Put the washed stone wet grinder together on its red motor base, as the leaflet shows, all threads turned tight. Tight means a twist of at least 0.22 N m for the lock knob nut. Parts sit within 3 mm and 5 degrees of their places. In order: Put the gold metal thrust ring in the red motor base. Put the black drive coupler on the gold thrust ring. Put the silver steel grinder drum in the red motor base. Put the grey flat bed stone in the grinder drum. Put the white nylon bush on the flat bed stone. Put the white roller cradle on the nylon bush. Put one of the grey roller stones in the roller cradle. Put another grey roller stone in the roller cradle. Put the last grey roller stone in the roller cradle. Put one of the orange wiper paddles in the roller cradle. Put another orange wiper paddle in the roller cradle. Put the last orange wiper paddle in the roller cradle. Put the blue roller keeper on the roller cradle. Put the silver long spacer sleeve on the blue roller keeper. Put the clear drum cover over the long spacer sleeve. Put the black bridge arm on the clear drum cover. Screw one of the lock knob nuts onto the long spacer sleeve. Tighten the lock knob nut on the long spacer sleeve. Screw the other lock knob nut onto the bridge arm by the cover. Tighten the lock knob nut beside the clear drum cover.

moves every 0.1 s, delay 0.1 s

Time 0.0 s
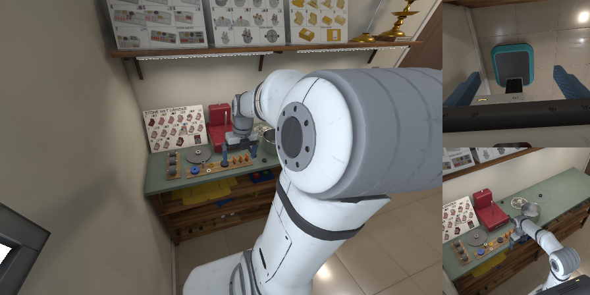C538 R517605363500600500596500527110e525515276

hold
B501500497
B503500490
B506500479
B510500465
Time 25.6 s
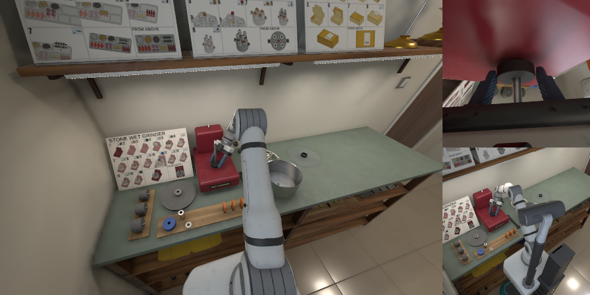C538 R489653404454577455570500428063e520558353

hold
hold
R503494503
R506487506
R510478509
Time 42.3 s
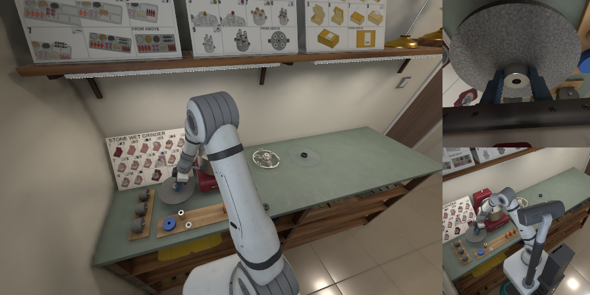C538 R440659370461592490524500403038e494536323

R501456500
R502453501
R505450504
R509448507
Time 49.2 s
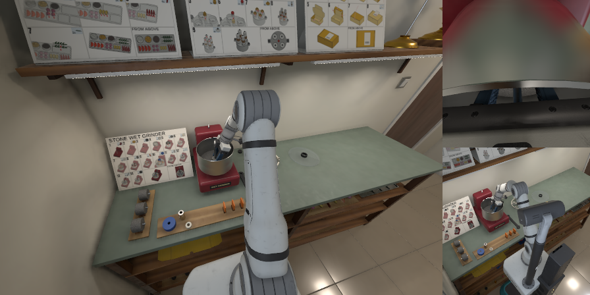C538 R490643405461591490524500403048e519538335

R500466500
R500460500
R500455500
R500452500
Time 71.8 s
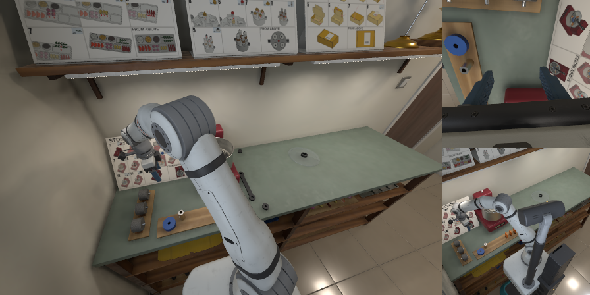C538 R422635367510599503466500594069e479535311

R451530496498507505500
R460532497499506505500
R474531498500504504500
R486527499500503503500
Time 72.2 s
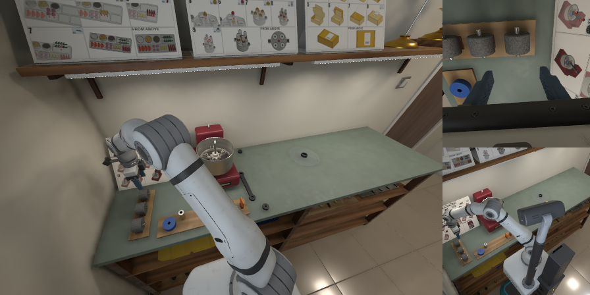C538 R401647365503600500476500597069e466547315

R494521500
R498514500
R500506500500500501500
hold
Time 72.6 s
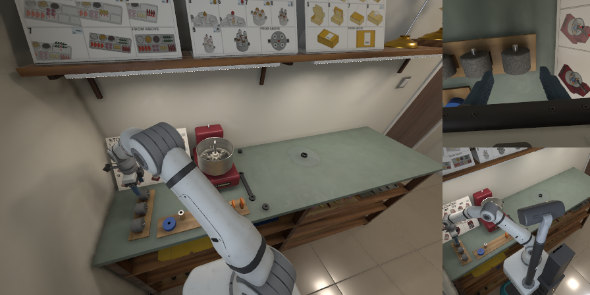C538 R397656365501600500478500598069e462552317

hold
hold
R500507500
R500513500
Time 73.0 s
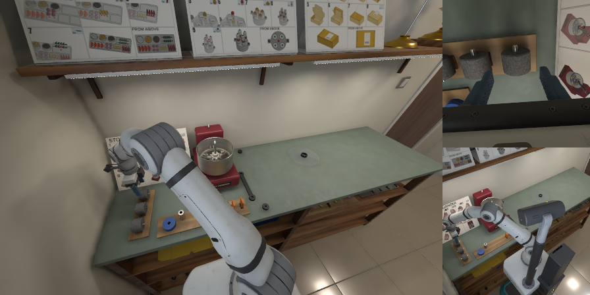C538 R397656365500600500478500598069e462552317

R500518500
R500520500
R500521500
R500520500
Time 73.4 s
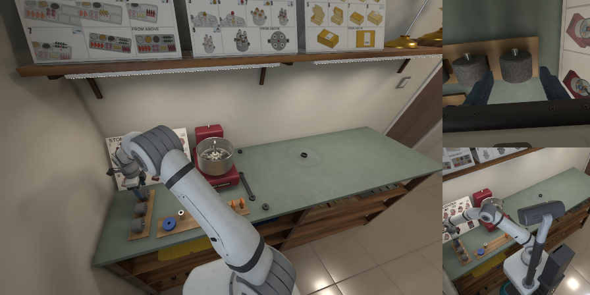C538 R397663365500600500478500598069e460555319

R500516500
R500512499
R500507500
R500504500
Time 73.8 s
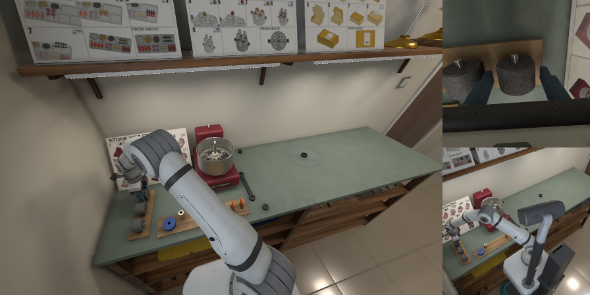C538 R397671365500600500478500598069e458559320

hold
hold
R500499500500500500475
hold
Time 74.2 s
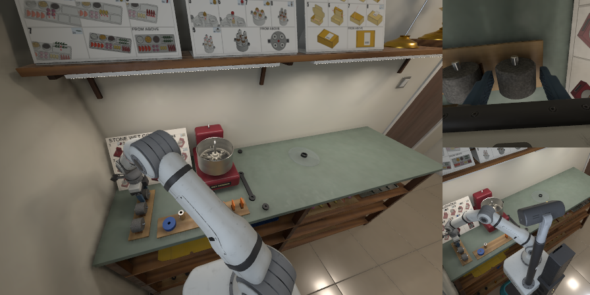C538 R397672365500600500478500598069e458559321

hold
hold
hold
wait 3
R500494500
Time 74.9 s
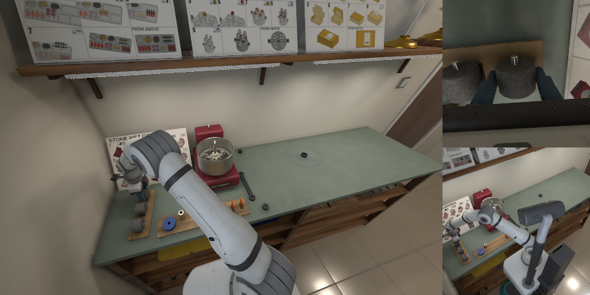C538 R397672365500600500478500598055e458559320

R501487500
R502477501500499500500
R503469501500497500500
R507461503500496500500
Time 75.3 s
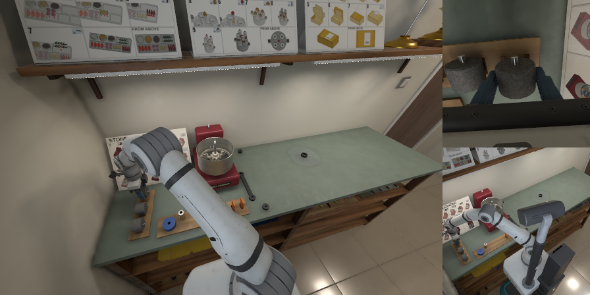C538 R397665365500600500477500597055e459557320

R513456505500495500500
R522452507500494500500
R529451510500493500500
R535452513500492500500
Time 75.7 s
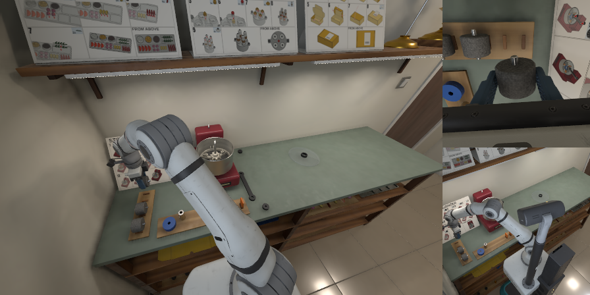C538 R405646368500600500469500595055e468547317

R540456514500491499500
R543459515500491499500
R545462516500491500500
R548465517500490500500
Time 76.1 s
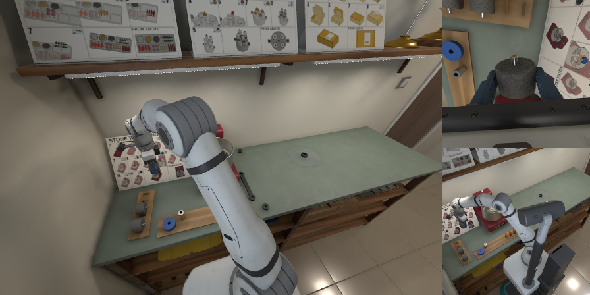C538 R422628374500600500457500590055e481536314

R550469518500490499500
R551473519500491499500
R553477519500491500500
R555481520500491500500
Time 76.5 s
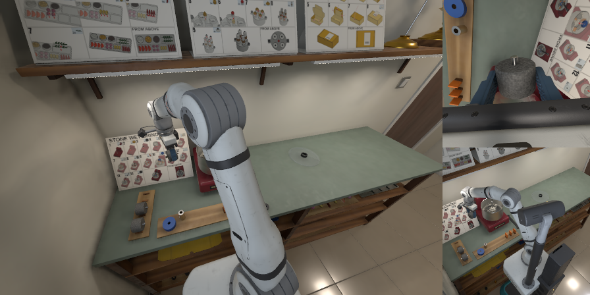C538 R444615382500600500444500583055e494529311

R555486520500491499500
R552493519500492499500
R548499517500493500500
R542506515500495500500
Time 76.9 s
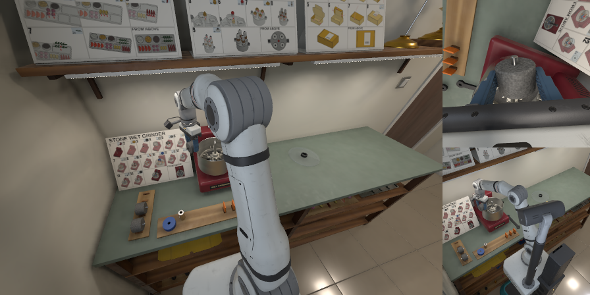C538 R467611390500600500434500575055e505525311

R535514512501496499500
R522522508501497499500
R511527504500498500500
R504528502
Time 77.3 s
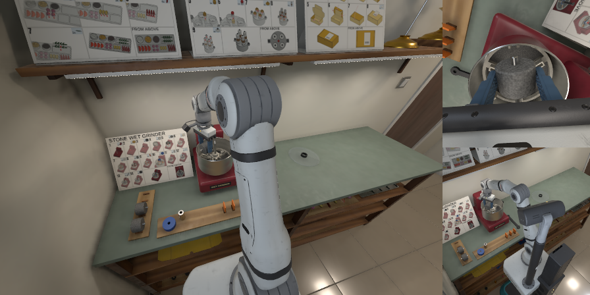C538 R479618395500600500430500571055e509526313

R502528500
R500525499
R500520499
R500514500
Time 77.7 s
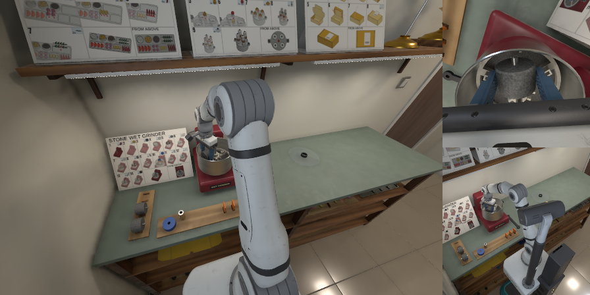C538 R480630395500600500430500571055e508528318

R500509500
R500503499
R500500499
hold
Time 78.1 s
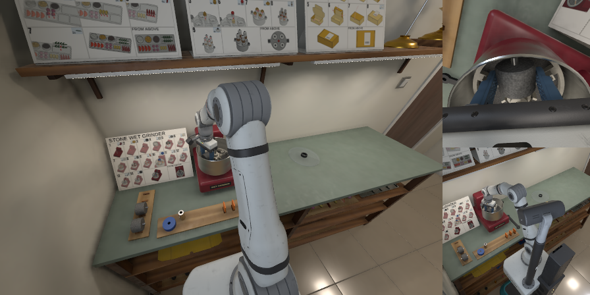C538 R480634395500600500430500571055e508529320

hold
R500502500500499500500
R501505500
R501507500
R501508499
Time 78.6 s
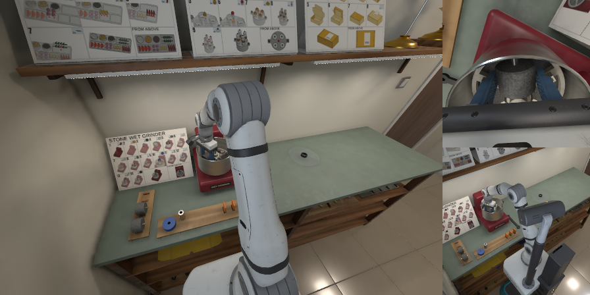C538 R480635395500600500429500570055e507529320

R500508499
R500507500
R500506500
R500505499
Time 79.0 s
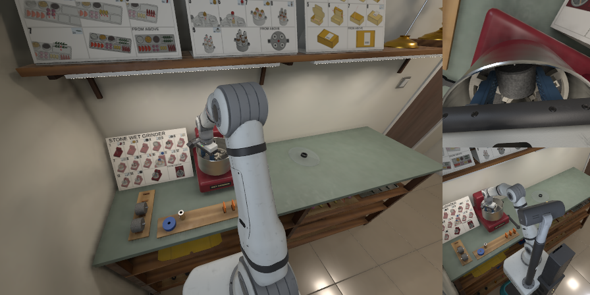C538 R480639395500600500429500570055e507531322

R500504499
R500504500500500500511
R500503500
hold
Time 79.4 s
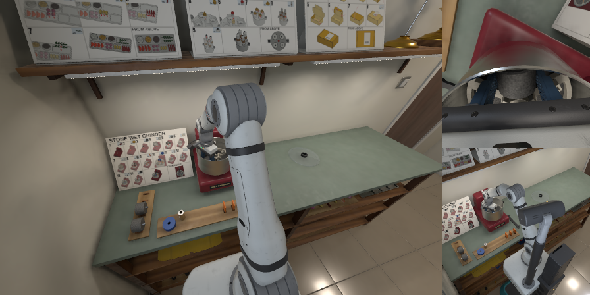C538 R480641395500600500429500570055e506531323

hold
hold
hold
R500492500
R501484500
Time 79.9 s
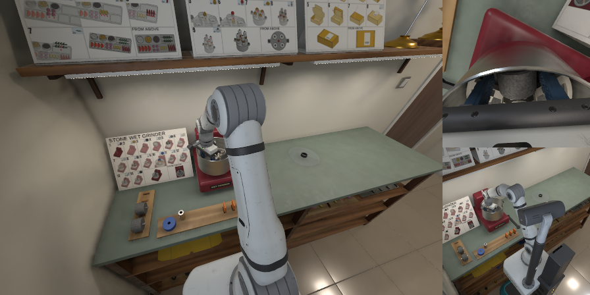C538 R480642395500600500429500570066e506531323

R501476500
R500469499500500500503
R498462499500501500500
R495458497500502500500
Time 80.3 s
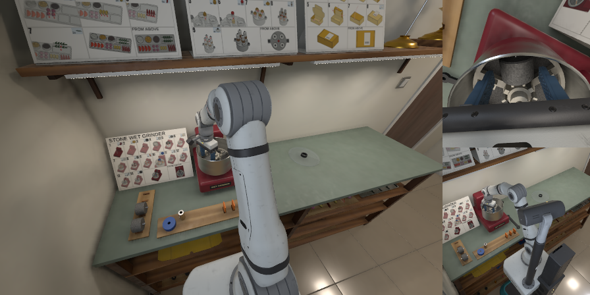C538 R480632395500600500429500570066e508529319

R483461489500504500500
R468468480500507500500
R456485473500508500500
R452502470500508500500
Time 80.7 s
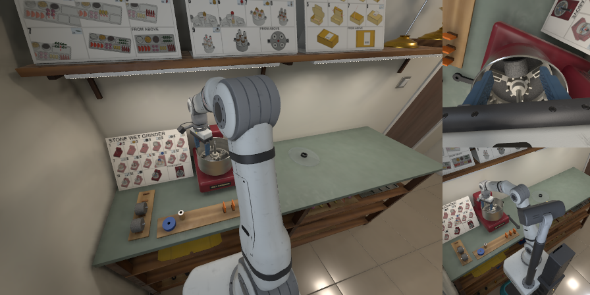C538 R473616390500600500434500575069e508525311

R451514470499509500500
R451520470499510500500
R452522470500510500500
R452522470500510501500
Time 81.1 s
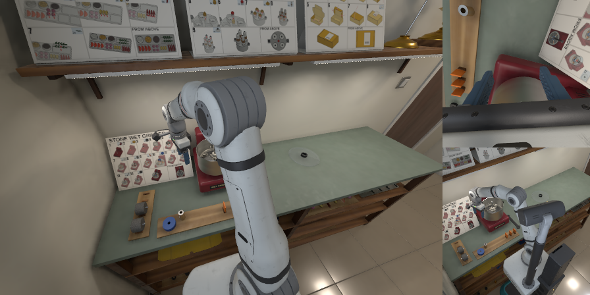C538 R452620377501600500445500583069e500525307

R452522469500510501500
R452522470500510501500
R452522470500510501500
R453523470499510500500
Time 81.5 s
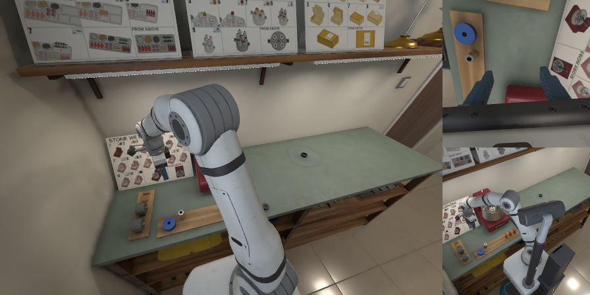C538 R431629364500600501458500591069e489528306

R454525471499509500500
R456527473500508501500
R462529477500507501500
R470531481500506501500
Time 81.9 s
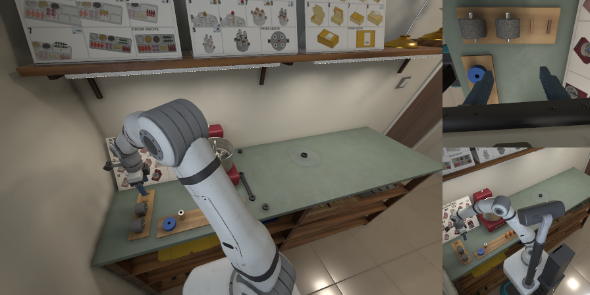C538 R411640352501600500471500596069e476535306

R480530488500505501500
R490526493500503500500
R496518497
R499512499
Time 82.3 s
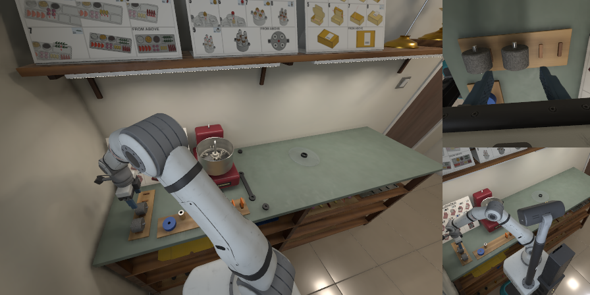C538 R402653346501600500478500598069e467542306

R500505500500500501500
hold
hold
R500506500
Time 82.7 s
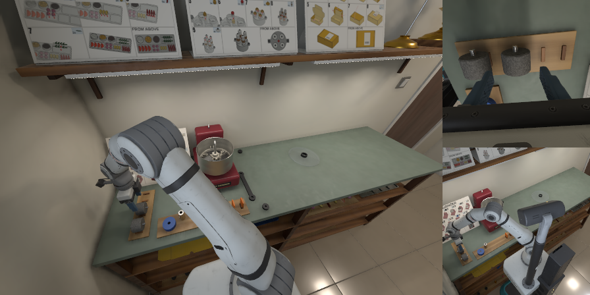C538 R401656346500600500479500598069e465543307

R500513500
R500518500
R500520500
R501521500
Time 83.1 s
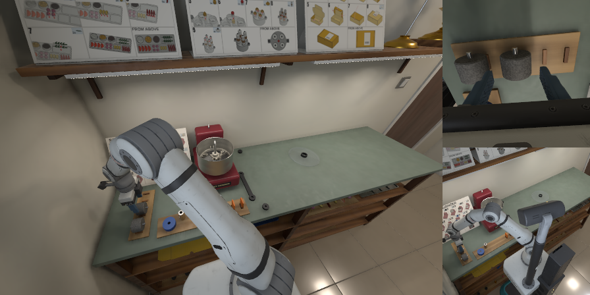C538 R401661346500600500478500598069e464545308

R501520500
R500516500
R500512500
R500507500
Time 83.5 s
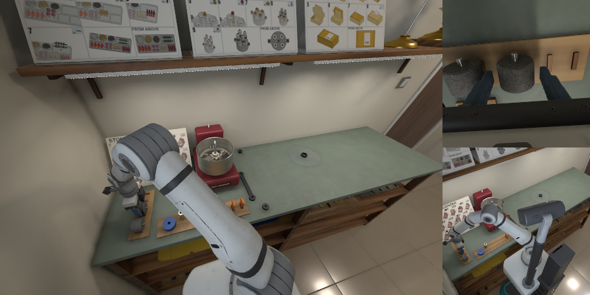C538 R401670346500600500478500598069e460549310

R500504500
hold
hold
R500499500500500500475
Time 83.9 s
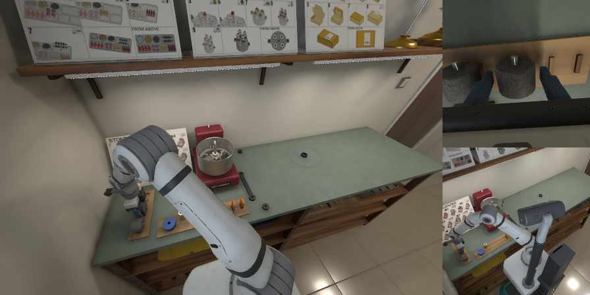C538 R401672346500600500478500598069e460550311

hold
hold
hold
hold
hold
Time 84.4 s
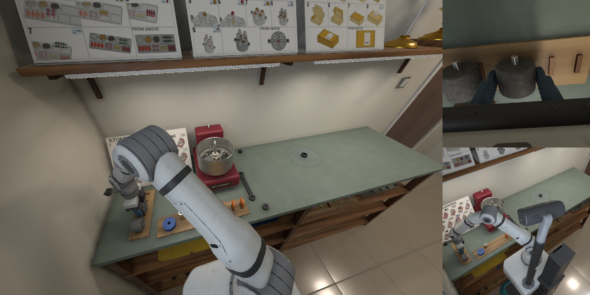C538 R401672346500600500478500598055e460550311

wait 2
R500494500
R501486500
R502475501500501500500
R504466502500502500500
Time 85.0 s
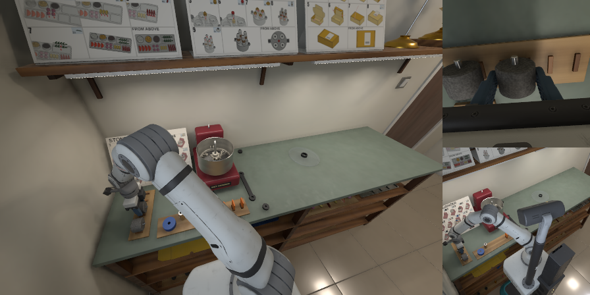C538 R401669346500600500478500598055e461549310

R510458506500503500500
R517453509500504500500
R527450514500505500500
R534450519500505500500
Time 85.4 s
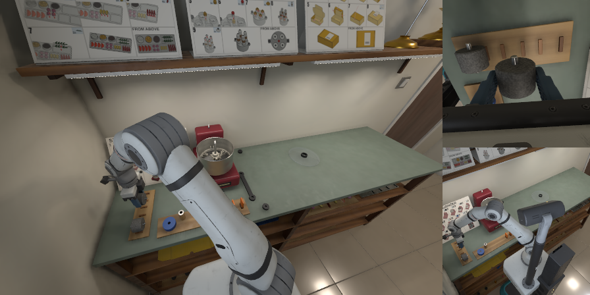C538 R406652348500600500483500599055e469540307

R541454522500506500500
R545458524500506499500
R547462525500506499500
R548464527500507500500
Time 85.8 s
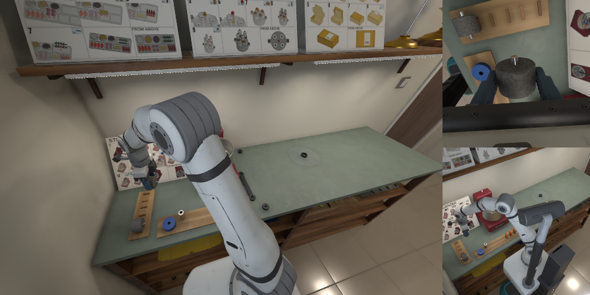C538 R422633357500600500491500600055e485530305

R550466528500508500500
R551468528500507499500
R552471528500507499500
R553473529500507499500
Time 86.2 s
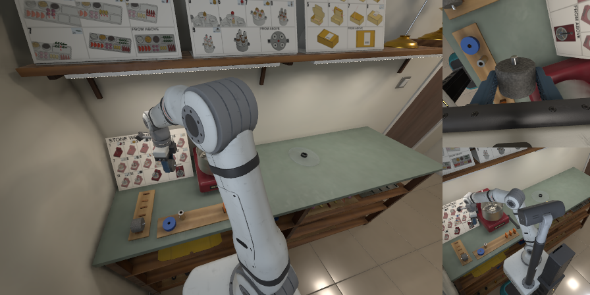C538 R444618369500600500502500600055e498524303

R555476530500507500500
R556480530500507500500
R556484531501507499500
R556487531501506499500
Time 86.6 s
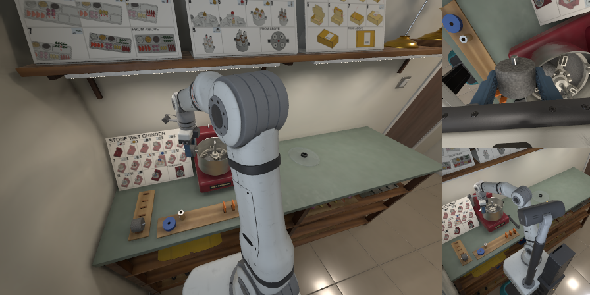C538 R467608381499600500512501599055e508522303

R555491530500506499500
R553496528500505499500
R546502526500504500500
R539509522500504500500
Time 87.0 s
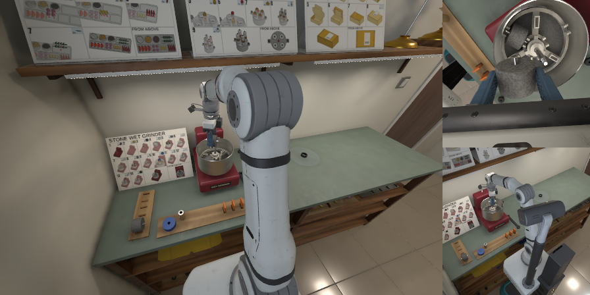C538 R490604394500600500521500598055e515522308

R528519516
R517527509501502499500
R507530503
R502530501
